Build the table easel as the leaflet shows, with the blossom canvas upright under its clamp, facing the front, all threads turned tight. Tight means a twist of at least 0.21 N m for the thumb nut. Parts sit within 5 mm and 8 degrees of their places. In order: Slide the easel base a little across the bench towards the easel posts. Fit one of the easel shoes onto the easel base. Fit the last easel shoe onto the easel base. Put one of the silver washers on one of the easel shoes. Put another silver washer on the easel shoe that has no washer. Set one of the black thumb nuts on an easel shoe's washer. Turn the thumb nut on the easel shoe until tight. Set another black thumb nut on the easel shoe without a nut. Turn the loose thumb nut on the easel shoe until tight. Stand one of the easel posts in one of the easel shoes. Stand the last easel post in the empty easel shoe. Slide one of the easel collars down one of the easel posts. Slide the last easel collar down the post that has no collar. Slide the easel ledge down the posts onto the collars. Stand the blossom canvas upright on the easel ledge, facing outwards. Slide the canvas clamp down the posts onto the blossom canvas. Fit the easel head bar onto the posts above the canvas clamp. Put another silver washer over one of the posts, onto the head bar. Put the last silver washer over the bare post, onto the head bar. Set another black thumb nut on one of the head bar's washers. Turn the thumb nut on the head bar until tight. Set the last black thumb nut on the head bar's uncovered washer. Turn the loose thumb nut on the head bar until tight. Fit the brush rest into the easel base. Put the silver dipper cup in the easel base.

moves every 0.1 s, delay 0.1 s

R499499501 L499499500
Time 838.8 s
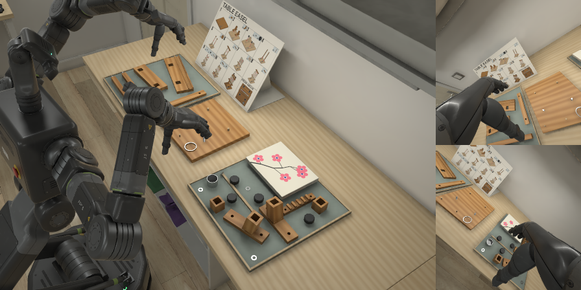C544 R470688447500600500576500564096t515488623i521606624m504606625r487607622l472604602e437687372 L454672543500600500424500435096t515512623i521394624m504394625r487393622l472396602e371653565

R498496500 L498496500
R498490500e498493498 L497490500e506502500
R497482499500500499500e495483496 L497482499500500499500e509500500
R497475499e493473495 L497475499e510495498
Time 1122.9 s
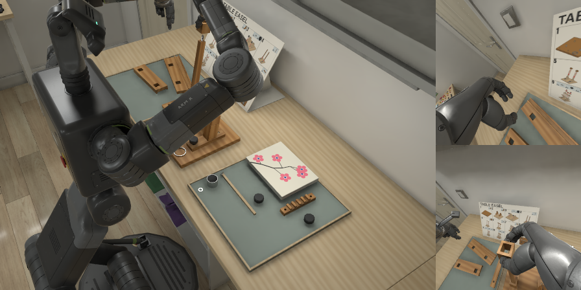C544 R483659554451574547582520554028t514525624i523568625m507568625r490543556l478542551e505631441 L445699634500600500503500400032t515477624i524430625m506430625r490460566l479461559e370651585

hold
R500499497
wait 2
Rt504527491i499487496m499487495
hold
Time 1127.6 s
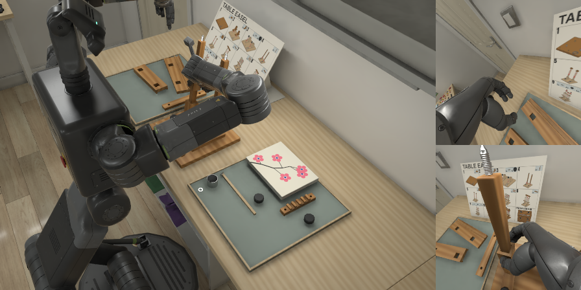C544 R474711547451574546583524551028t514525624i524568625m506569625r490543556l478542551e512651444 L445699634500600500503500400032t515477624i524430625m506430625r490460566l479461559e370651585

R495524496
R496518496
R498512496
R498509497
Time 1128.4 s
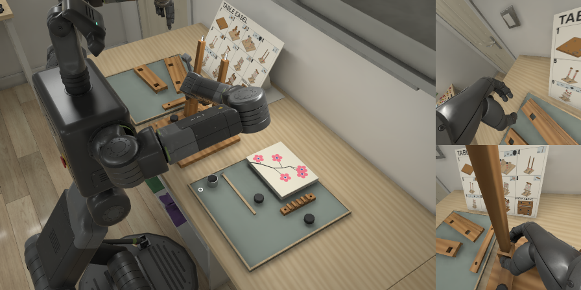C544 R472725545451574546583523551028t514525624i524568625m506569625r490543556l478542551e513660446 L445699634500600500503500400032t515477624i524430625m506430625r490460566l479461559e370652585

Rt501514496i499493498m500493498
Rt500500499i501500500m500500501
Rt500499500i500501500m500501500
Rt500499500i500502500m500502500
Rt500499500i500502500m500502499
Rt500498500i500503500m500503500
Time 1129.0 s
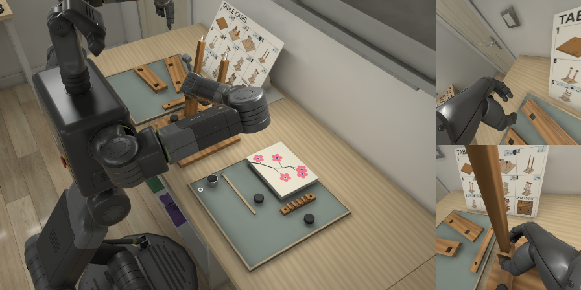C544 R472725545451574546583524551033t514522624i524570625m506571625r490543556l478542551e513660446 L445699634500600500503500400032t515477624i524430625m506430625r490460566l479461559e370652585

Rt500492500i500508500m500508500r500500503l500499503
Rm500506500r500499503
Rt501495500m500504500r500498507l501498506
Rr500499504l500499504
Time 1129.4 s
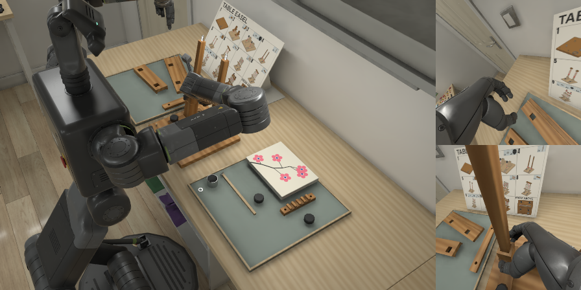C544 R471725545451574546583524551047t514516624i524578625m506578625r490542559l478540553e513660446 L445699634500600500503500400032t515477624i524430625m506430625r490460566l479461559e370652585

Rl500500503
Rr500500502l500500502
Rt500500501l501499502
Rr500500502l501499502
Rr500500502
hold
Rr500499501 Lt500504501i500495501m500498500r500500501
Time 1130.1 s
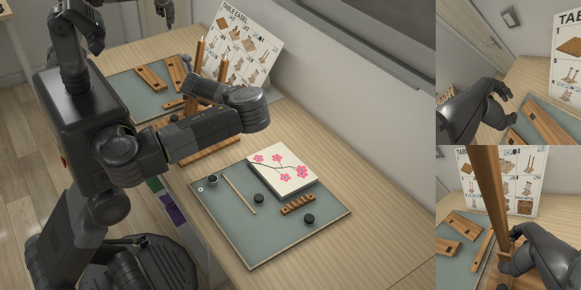C544 R472725545451574546583524551049t515515625i524578625m506578625r490541565l479539559e513660446 L445699634500600500503500400032t515477624i524430625m506430625r490460566l479461559e370652585

Rr500499501 Lt500514502i499483502m500489502r500501514l501501504
Lt500526501i498476501m499478502r498489539l501499526
Lt501529498i497472497m498475501r497459552l497476546
Lt501522497i498481497m498476498r496434538l492441538
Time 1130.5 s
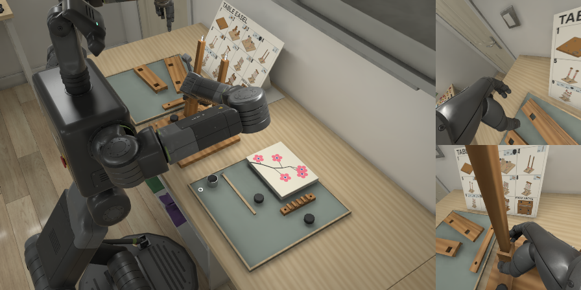C544 R472725545451574546583524551049t515515625i524578625m506578625r490540566l479539559e513660446 L445699634500600500503500400070t514496626i522409627m505413627r489457596l480463578e370652585

Lr500451515l492439515
Lt500504499r501473500l496464498
Lr501490498l500488495
R500498499 L500499498500499500500t500497501i500503501m500503500r500500499l501500500
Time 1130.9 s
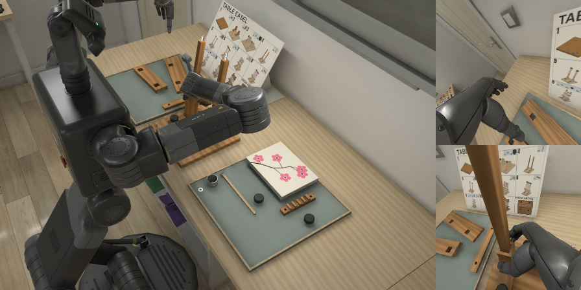C544 R472725545451574546583524551049t515515625i524578625m506578625r490540566l479539559e513660446 L445699634500600500503500400096t515512623i521394624m504394625r488397622l471401605e370652585

R501490499 L501505496500495500500t500492501i500505501m500505500
R503480500e498485499 L502512493500489500500t500492501m500505500r500504500l501500500
R506470502e497476497 L503519489500481500500i500505500m500505500r500504500l500501501
R507463504e496471496 L504521487501476500500t500492501i500505501
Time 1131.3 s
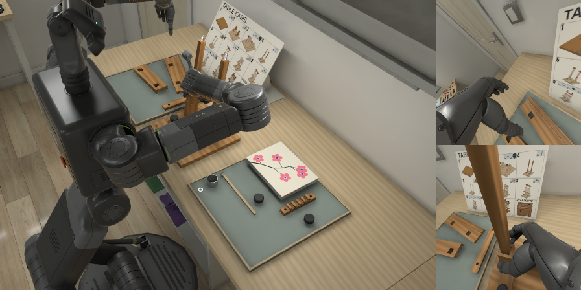C544 R472721545451574546583524551049t515515625i524578625m506578625r490540566l479539559e513658445 L446702632500600500513500401090t515504624i521399625m504399625r488399622l473400605e371651585

R506459505e495472496 L503522487500473500500t499500500i500502500r500501500l500501500
R505453506e493471497 L503518488500472500500t500501500m500501500r500501500
R506455506e494475496 L503516489500472500500l500499499
R507456505e494478496 L503514490500472501500
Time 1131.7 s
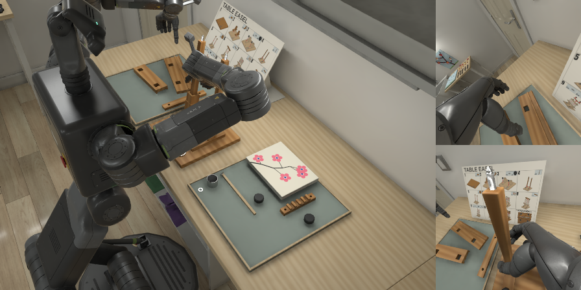C544 R475706548451574546583524551049t515515625i524579625m506578625r490540566l479539559e511648444 L447711628500600500546500411085t515503625i521403625m504402625r488402622l473404607e381651586

R509459504e495481495 L503512491500472500500l499497499
R508460502e495483495 L502513491500472500500
R509458500e496484493 L502512492500472500500
R509457498e496485493 L502513493500472500500
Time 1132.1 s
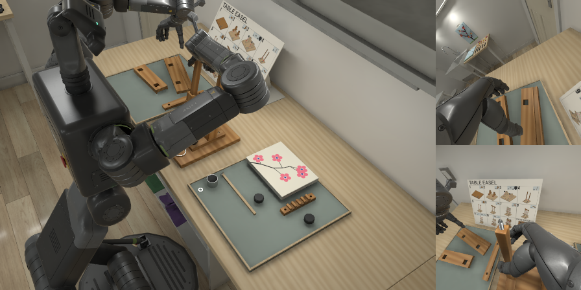C544 R478692550451574546583524551049t515515625i524579625m506578625r490540566l479539559e509640441 L448715626500600500572500431086t515503624i521402625m504402625r488402622l473403606e392652585

R510458496e497487492 L502513494500472500500
R511460494e497487491 L501513494500472500500
R514465490499502499500e498488490 L501514494500472500500
R516468485498503499500e498487487 L501515494500472500500
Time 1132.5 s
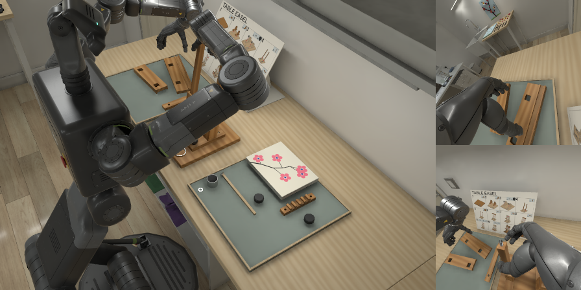C544 R482675549451574546583524551049t515515625i524579625m506578625r490540566l479539559e508634438 L449721623500600500594500466086t515503624i521402625m504402625r488402622l472402606e401656584

R522471475496505498500 L501517495500472500500
R527472466495507498500 L500519495500472500500
R532478458493508498500 L500522496500473500500
R535485455492510497500 L501524496500474500500
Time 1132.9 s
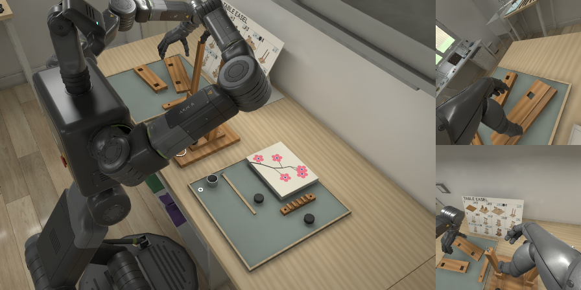C544 R491665539456578545587524543049t515515625i524579625m506578625r490540566l479539559e508629430 L449729622500600500600500502086t515503624i521402625m504402625r488402622l472402606e410663582

R536496453491511497500e501492468 L501522497500479500500
R536504452490513496500 L500518498500484500500
R534514453488514496500 L499510499501492500500
R533520455487516495500
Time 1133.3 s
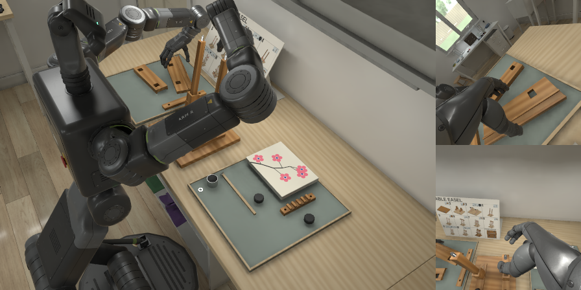C544 R505664521466584541593525527049t515515625i524579625m506578625r490540566l479539559e509626417 L450737621500600499596500528086t515503624i521402625m504402625r488402622l472402606e417671580

R532527457486517495500e499498485
R531531459485518495500e498497490 L499498499500500500500
R529535460485518495500
R528537463486518494500
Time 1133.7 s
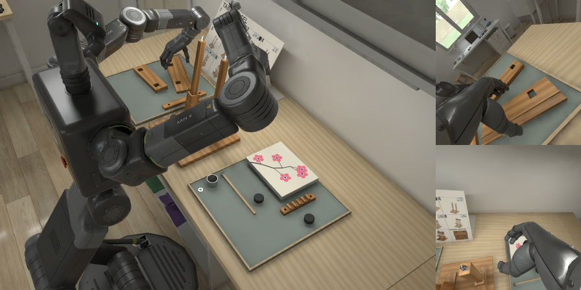C544 R518675505479593531598522501049t515515625i524579625m506578625r490540566l479539559e509626410 L449738622500600500596500529086t515503624i521402625m504402625r488402622l472402606e417672579

R527540464486517494500
R526542465486516495500
R525543466488515496500e505508505
R525544467489514496500
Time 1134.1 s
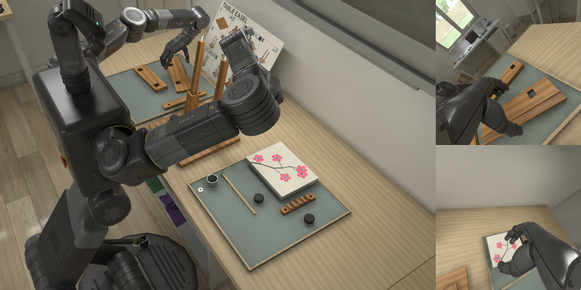C544 R528691491491598517596513476049t515515625i524579625m506578625r490540566l479539559e510628410 L450738622500600500596500529086t515503624i521402625m504402625r488402622l472402606e417672579

R525544467490512496500
R525544466491511496500
R525543466493509497500
R525539467494508498500e512527492
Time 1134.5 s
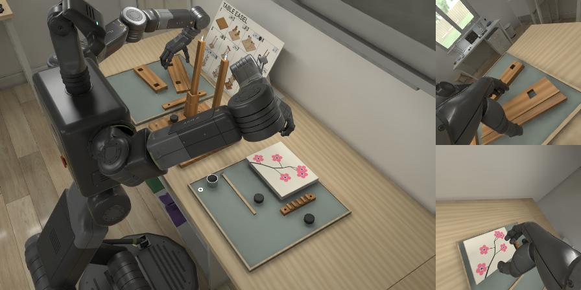C544 R538708479497600506591505460049t515515625i524579625m506578625r490540566l479539559e513633411 L450738622500600500596500529086t515503624i521402625m504402625r488402622l472402606e417672579

R522530471495506498500e510525490 L499498498
R516520478497504498500
R508509487498502499500
hold
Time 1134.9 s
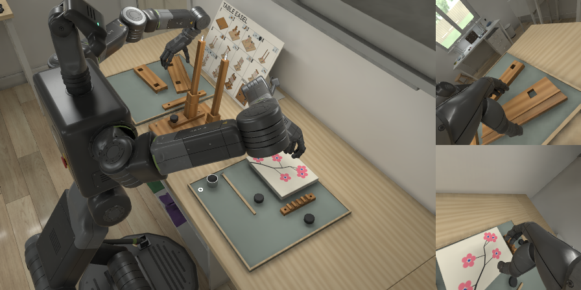C544 R546718469499600500589501453049t515515625i524579625m506578625r490540566l479539559e516641407 L450738621500600500596500529086t515503624i521402625m504402625r488402622l472402606e417672580

hold
R499499500
hold
hold
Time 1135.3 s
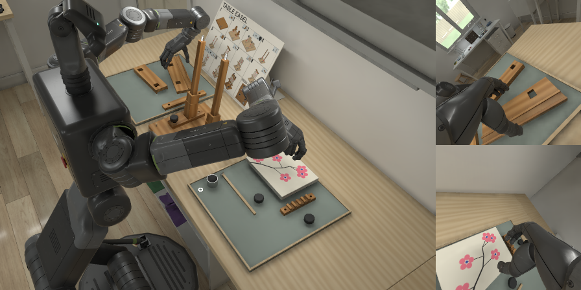C544 R546719468500600499588500453049t515515625i524579625m506578625r490540566l479539559e516642407 L449738621500600500596500529086t515503624i521402625m504402625r488402622l472402606e417672580

hold
R499499500
hold
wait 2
L500506498
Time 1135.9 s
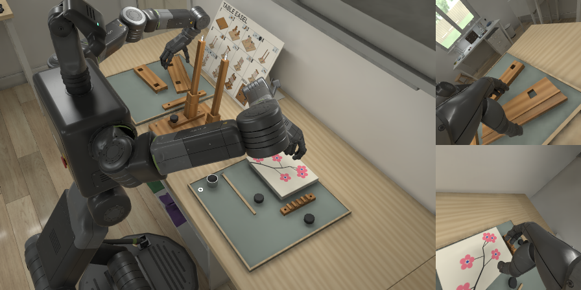C544 R546719468500600499588500453049t515515625i524579625m506578625r490540566l479539559e516642407 L450738621500600500596500529086t515503624i521402625m504402625r488402622l472402606e417672580

L501513498
L501520497
L501520498
L500519498
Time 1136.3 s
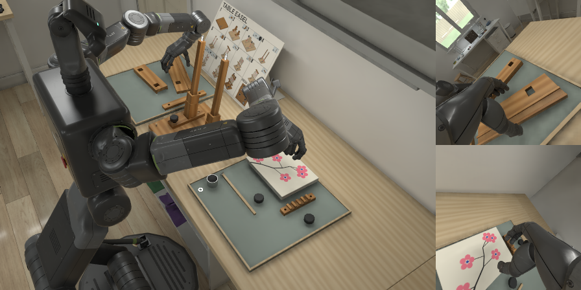C544 R546719468500600500588500453049t515515625i524579625m506578625r490540566l479539559e516642407 L450743621500600500596500529086t515503624i521402625m504402625r488402622l472402606e419675579

L499515499
L499509499
hold
hold
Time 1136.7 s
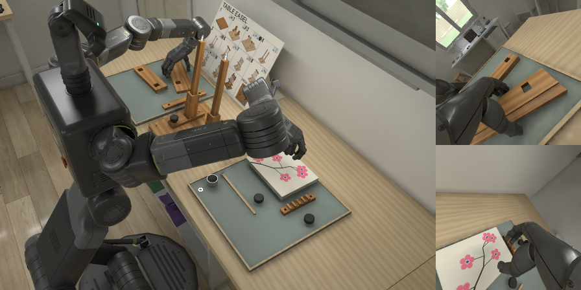C544 R546719468499600499588500453049t515515625i524579625m506578625r490540566l479539559e516642407 L450749621500600500596500529086t515503624i521402625m504402625r488402622l472402606e420679577

hold
Lt500495500i500506500m500506500r500505500l500505502
Lt500489500i500511500m500512500r500511500l500509504
Lt500489500i500512500m500512500r500512500l500509503
Lt500492500i500504500m500502500r500506500l500505501
Lt501479499i500509500m500503500
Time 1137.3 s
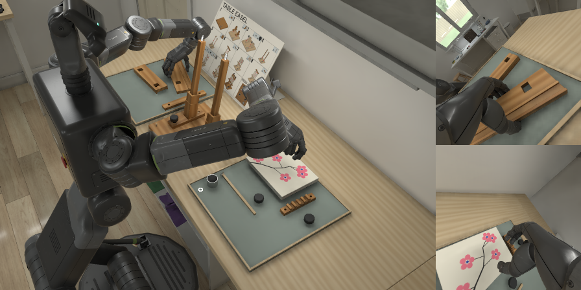C544 R546719468500600500588500453049t515515625i524579625m506578625r490540566l479539559e516642407 L450749621500600500596500529069t515496625i521412625m504412625r488412622l472410609e421679577

Lt502464495i500516500m500507499r500504500
Lt502461494i499518499m500509499
Lt502460492i499523498m500513498l500502500
Lt501462492l500504500
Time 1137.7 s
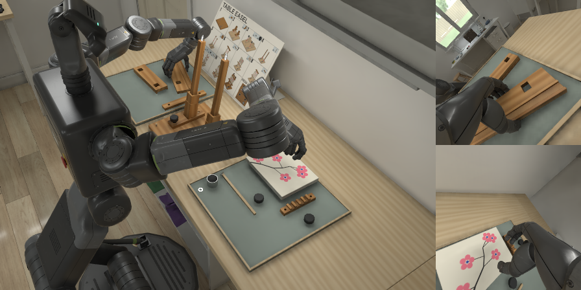C544 R546719468499600500588500453049t515515625i524579625m506578625r490540566l479539559e516642407 L450749621500600500596500529066t516492625i521412625m504411625r488411622l472412609e421679577

Li500522498
Lt501465493i500521498
L499497498t500470496i500517499m501511499
L499488498t500475497i500515499m501509499r500504500
L499477498500501499500t499479498i500512500m500507500r500503500
L498463495500505499500t499482499i500511500
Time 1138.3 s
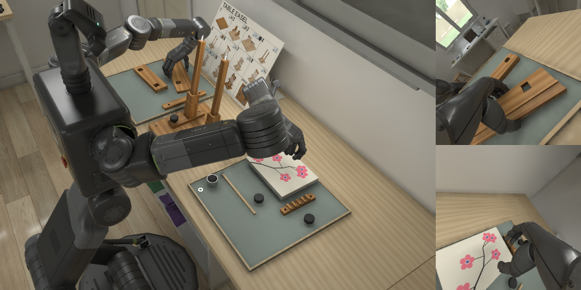C544 R546719468499600499588500453049t515515625i524579625m506578625r490540566l479539559e516642407 L450748621499600500596500529066t516493625i521412625m504412625r488412622l472416609e420678578

L497454490499510499500t499483499i500510500m500506500
L496446482498516499500t500476498i500514500m501508499
Re500499501 L496442477498519499500t500469496i500516499m501509499r500504500e470457508
L495441472498522499500t501467495i500518499m500510499e472453504
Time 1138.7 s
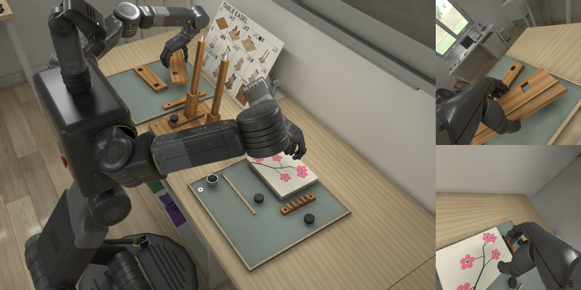C544 R546719468500600499588500453049t515515625i524579625m506578625r490540566l479539559e516642407 L449732618501600499598499518067t515494625i521412625m504412626r487412622l472416609e411667582

L496442470497524499500e475456500
L497444469496527499500e476460497
L499448470496528499500e481463494
L500452470497529499500t500470496i499517499r501504500e484464492
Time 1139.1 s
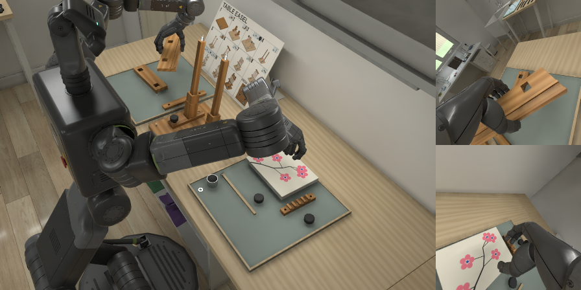C544 R546719468499600499588500453049t515515625i524579625m506578625r490540566l479539559e516642407 L448711608502600496599498487066t515493625i521412625m504412625r487412622l472416609e400650583

L500456472497529499500e485469492
L501459473497529499500t500471496i500516499m500509499e486473492
L502461474497529499500e487477492
L503463474497529499500t500472497e488480492
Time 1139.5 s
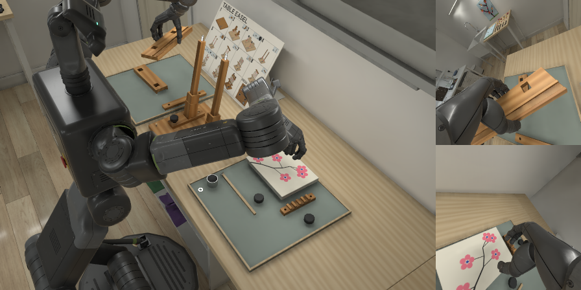C544 R546719468499600500588500453049t515515625i524579625m506578625r490540566l479539559e516642407 L448694597501600492587495451066t515493625i521412625m504412625r488412622l472416609e393638581

L504465475497528499500e489482492
L505466475497528499500e489479490
L505467475497528499500e489479489
L506468475497529499500t501470496r500504500e490483490
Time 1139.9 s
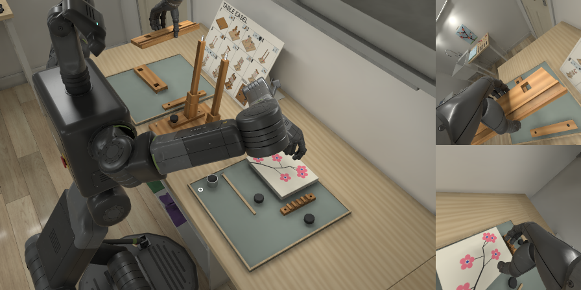C544 R546719468499600499588500453049t515515625i524579625m506578625r490540566l479539559e516642407 L449682588499599488563492423066t515494625i521413625m504412625r488412622l472416609e388630577

L506469475497529499500t501469495i499516499e491488493
L508469475497529499500
L509469474496528498500
L511470473496528498500
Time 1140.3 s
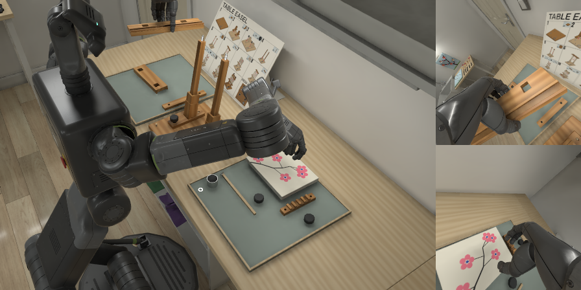C544 R546719468500600500588500453049t515515625i524579625m506578625r490540566l479539559e516642407 L452670578495599486530488405066t515493624i521412625m504412625r488412622l472416609e384625574

L512471472497528498500t500472496i500516499
L514471471497529498500t500474497i500515499
L516472469497529499500t500476498i500513500m501508499r500503500e505490492
L519472467497529499500t500478498i500512500m501507499e509488490
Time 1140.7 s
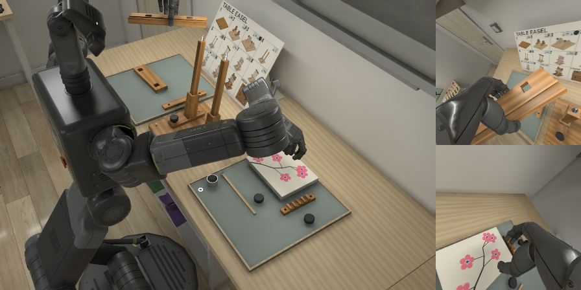C544 R546719468500600499588500453049t515515625i524579625m506578625r490540566l479539559e516642407 L456659568491598484492483402066t515493624i521412625m504412625r488412622l472416609e384622572

L523472464497529498500t500479498
L529474462497528498500t500477498
L533479461497528498500t500475498i500514500m500508499
L538487461497526499500t500474498
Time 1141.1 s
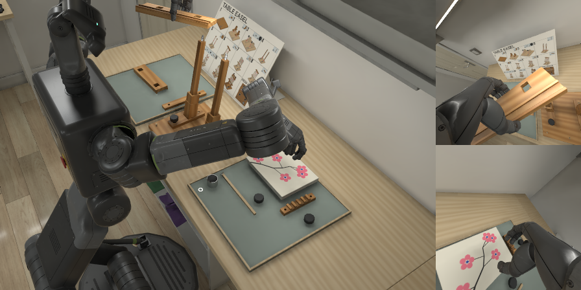C544 R546719468500600499588500453049t515515625i524579625m506578625r490540566l479539559e516642407 L465650555487598484456480412067t515494624i521412625m504412625r488412622l472416609e389618569

L541494462497524498500t500473497e534495487
L541504467498520498500t501470496i499516499m500509499r501504500e534498488
L538512472498518498500t501466495i499518499m500511499e531502491
L531521479498514499500i499519498m500511498
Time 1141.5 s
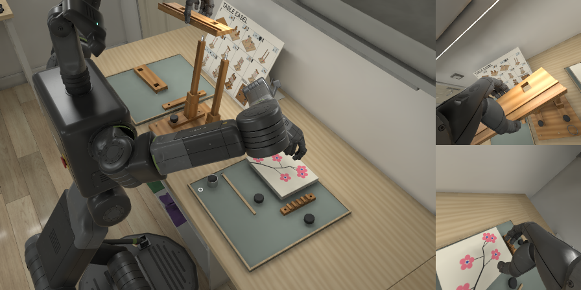C544 R546719468499600499588500453049t515515625i524579625m506578625r490540566l479539559e516642407 L480647541483598486430478432066t515493625i521412626m504412625r488412622l472416609e402616564

L524525484498512499500
R499499500 L513526490499509499500t501467495i500518499e514516507
L505522494499508499500
L500514497t501468495i500517499m501509499r500504500
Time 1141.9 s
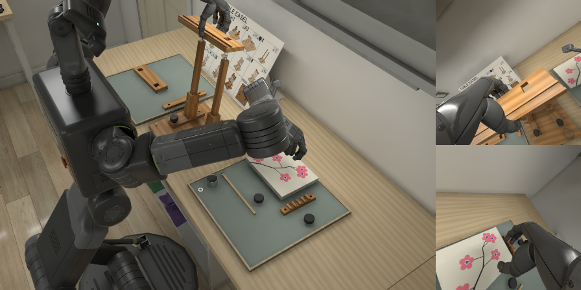C544 R547719468499600500588500453049t515515625i524579625m506578625r490540566l479539559e516642407 L490656534481597487420478445066t515493625i521413625m504412625r488412622l472416609e410620563

hold
Lt501470496i500516499
hold
Lt501471496m500509499
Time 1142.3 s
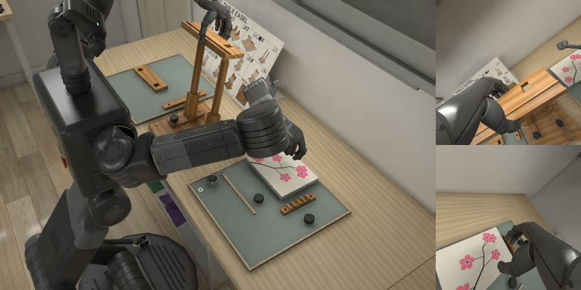C544 R546719468499600500588500453049t515515625i524579625m506578625r490540566l479539559e516642407 L491660534482597487417478448066t515493625i521412625m504412625r488412622l472416609e411622565

Lt501472497
Li499515500
L498499501r500503500
L498499501
Lt500470496i500517499r500504500
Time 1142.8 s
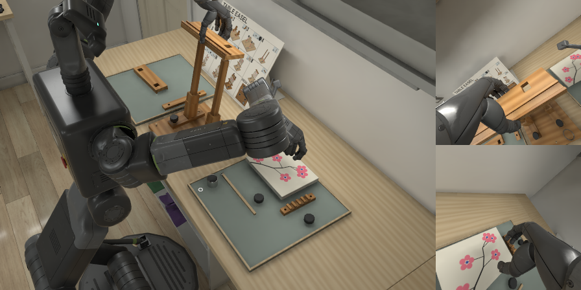C544 R547719468499600500588500453049t515515625i524579625m506578625r490540566l479539559e516642407 L491660534482597487417478448066t515493625i521412626m504412625r488412622l472416609e411622565

L499499500t501466494i500519498m500511498
L499499500501500500500t501464494i500520498
Lt501465494
Lt501467495i500518499m501510499
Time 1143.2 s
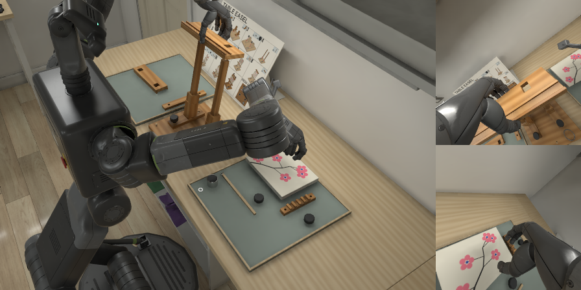C544 R546719468499600500588500453049t515515625i524579625m506578625r490540566l479539559e516642407 L491660534482598488417478448066t515493625i521412625m504412625r488412622l472416609e411622566

L498502499t501468495i500517499
L498504499t500470496
L498506499501500500500t500471496i499516499m500509499
L498505499
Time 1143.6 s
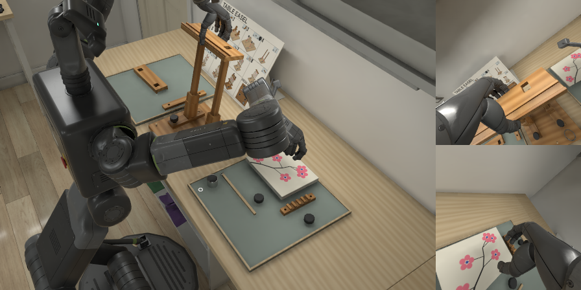C544 R546719468499600500588500453049t515515625i524579625m506578625r490540566l479539559e516642407 L491662534481598488417478448066t515493625i521412625m504412625r488412622l472416609e411623566

L498505498
L497504498t500472496
L497504498501500500500
L498504499
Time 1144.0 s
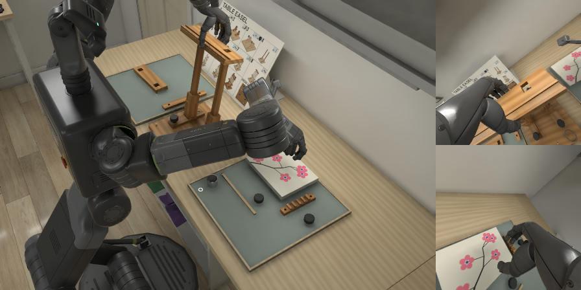C544 R546719468499600500588500453049t515515625i524579625m506578625r490540566l479539559e516642407 L490664533481598489417478448066t515493625i520412625m504412625r488412622l472416609e411623566

L498505499
L498505498
L498505498501500500500t500473497i500515500
L498505499
